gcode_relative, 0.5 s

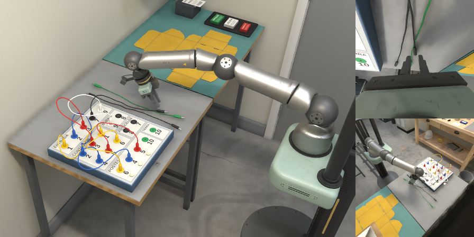R 674 61 55, -40 -17 -90, 38 -93 0, 20. Camera -1 1363 1284, 30 -68 -67, -89 -45 6

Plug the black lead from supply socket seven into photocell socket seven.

G91 G1 X-9.5 Y-4.7 Z-34.6 A-0.7 B1.7 C-0.3 S20.0
